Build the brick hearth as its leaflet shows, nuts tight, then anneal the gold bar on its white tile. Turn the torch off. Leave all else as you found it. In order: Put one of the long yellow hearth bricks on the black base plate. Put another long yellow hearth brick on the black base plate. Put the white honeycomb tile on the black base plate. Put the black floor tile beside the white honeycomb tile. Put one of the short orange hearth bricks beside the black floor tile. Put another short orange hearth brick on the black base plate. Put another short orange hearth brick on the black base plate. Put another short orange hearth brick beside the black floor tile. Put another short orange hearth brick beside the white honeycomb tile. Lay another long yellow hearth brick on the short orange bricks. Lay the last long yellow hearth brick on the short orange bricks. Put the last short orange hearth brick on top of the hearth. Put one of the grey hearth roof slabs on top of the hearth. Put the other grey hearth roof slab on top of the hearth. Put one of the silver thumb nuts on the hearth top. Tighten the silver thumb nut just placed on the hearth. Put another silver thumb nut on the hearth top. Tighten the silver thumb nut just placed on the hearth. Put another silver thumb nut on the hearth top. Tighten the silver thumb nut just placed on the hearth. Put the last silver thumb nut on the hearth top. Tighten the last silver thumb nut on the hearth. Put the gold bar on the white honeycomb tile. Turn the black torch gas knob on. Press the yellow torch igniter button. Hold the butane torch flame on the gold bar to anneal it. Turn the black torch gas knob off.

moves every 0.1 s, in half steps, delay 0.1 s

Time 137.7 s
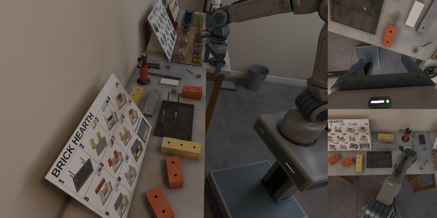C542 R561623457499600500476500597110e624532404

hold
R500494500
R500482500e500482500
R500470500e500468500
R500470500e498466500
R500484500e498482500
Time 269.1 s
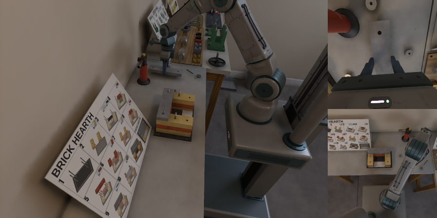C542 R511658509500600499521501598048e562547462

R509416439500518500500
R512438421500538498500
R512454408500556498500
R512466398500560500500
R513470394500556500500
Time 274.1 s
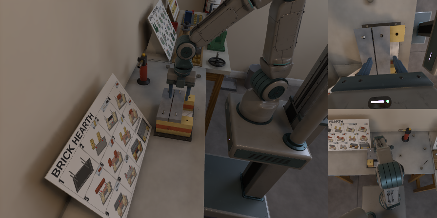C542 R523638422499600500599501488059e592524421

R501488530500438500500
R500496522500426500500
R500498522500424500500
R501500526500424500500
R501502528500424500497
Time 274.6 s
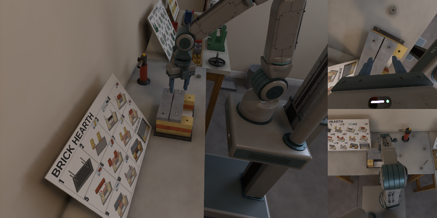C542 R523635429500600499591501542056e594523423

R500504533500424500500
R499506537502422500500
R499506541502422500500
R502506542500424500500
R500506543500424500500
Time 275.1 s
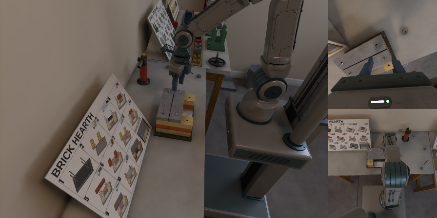C542 R523636438500600500545500589053e592523425

R500506543500424500496
R499506541500424500500
R500506543500424500500
R500506543502424500500
R499506541502422500500
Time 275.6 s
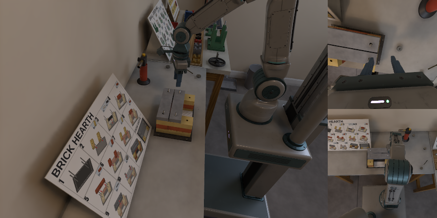C542 R523638449500600500481500598049e590524429

R501508536500422500500
R500508535500424500497
R499510531500424500500
R499510527500424500500
R500512522500424500500
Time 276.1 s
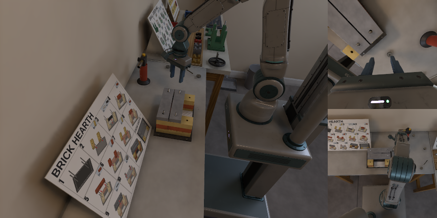C542 R523640458500600500424500565047e587525433

R500512522500426500500
R501524530500436500500
R501542538500452500497
R501566538500472500500
R499582531
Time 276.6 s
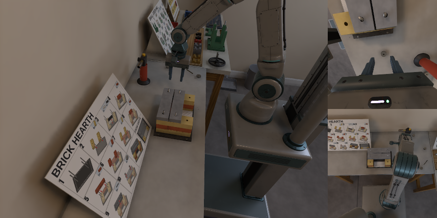C542 R523647465500600500402500517043e583527438

R499576518
R499556508
R500528500
hold
R500500500
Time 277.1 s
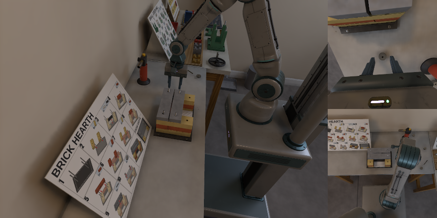C542 R523661468500600500401500515044e573533445

hold
hold
R500510500
R498520502
R498528502
R498528502
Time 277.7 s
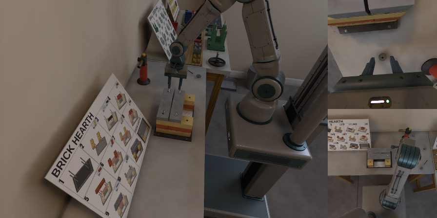C542 R523663468500600500401500515044e572534446

R500528500
R500524500
R500514502
hold
hold
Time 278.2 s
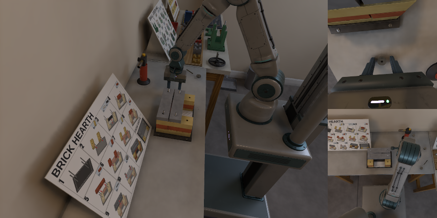C542 R523669469500600500401500515044e568537448

R500500500500500500460
R500500498500500500460
R500500500500500500474
hold
hold
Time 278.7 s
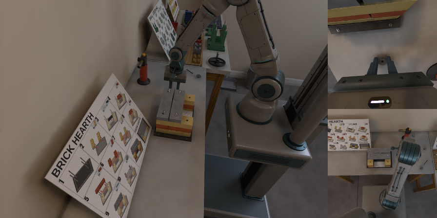C542 R523669469500600500401500515025e568537448

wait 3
R500482498e510490488
R499462494e522480478
R494434479
R490420467500494500500
R486422458500470500500
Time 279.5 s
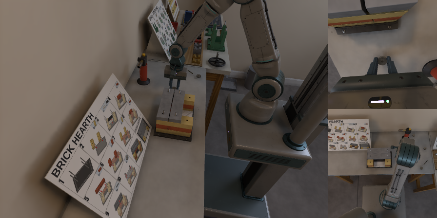C542 R522662467500600500401500516025e572534445

R487434453500442500500
R484438444498426500500
R480436435498424500500
R479436431500424500500
R480442433500426500500
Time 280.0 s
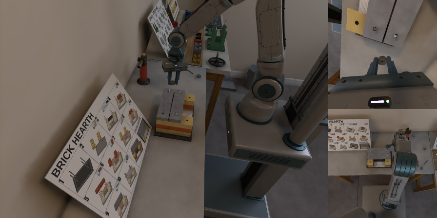C542 R519645454499600500405499470025e583527437

R481456440500434500500
R484472448500446498500
R487496462500466500500
R491514473
R496516487
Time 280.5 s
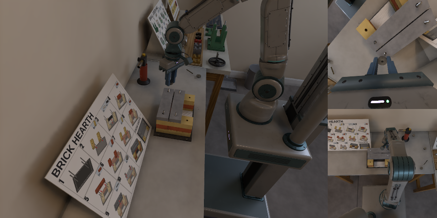C542 R514635440500600500432500427025e587526433

R499508494
hold
hold
hold
R500506500
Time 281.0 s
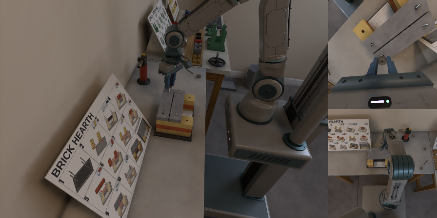C542 R514637438499600500433499426025e585526433

R500512500
R500516500
R500514500
R500514500
R500514500
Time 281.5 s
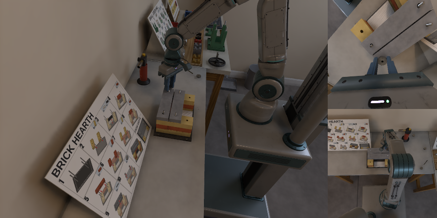C542 R514640438499600500433499426025e584527434

R500516500
R500514500
hold
hold
R500500500
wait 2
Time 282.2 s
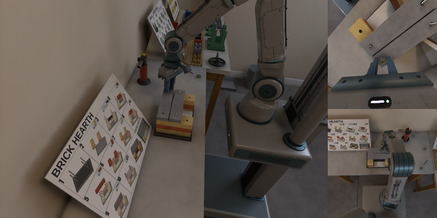C542 R514643438499600500433499426025e582527435

hold
R500502500500546500500
R500504498500594500500
R500504498500620500500
R500504498500622500500
R500504498500622500500
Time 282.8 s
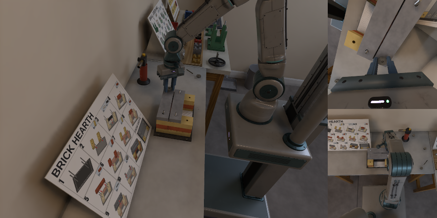C542 R514643438499600500405500468025e581527433

R500504498500622500500
R500504498500622500500
R500502498500622500500
R500502498500622500500
R500502498500622500500
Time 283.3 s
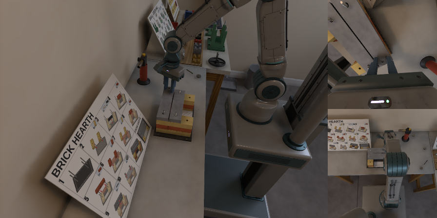C542 R514643438500600500425500566025e581527429

R500502498500622500500
R500502498500622500500
R500502498500622500500
R500502498500622500500
R500502498500622500500
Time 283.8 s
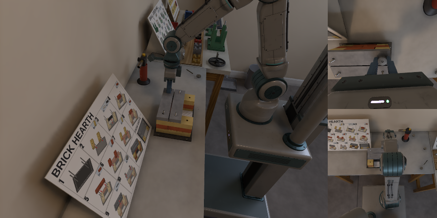C542 R514643438500600500519500598025e580527425

R500502498500620500500
R500502498500620500500
R500502498500622500500
R500502498500622500500e495502472
R500502498500622500500
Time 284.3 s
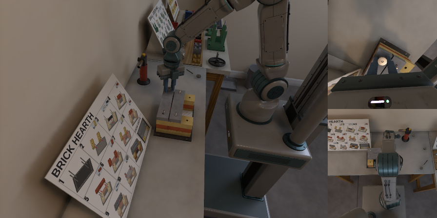C542 R514643438500600499595501533025e580528421

R500502498500622500500
R500502498500622500500
R500502498500620500500
R500502498500620500500
R499502496500622500500
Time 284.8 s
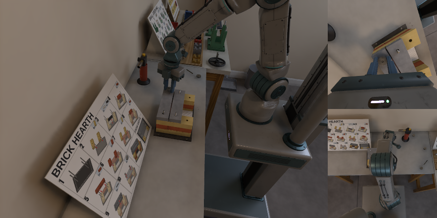C542 R514643439499600500575500434025e578528415

R499502496500614500510
R499502496500574500508
R500500498500532500500
hold
R500498502498492500500
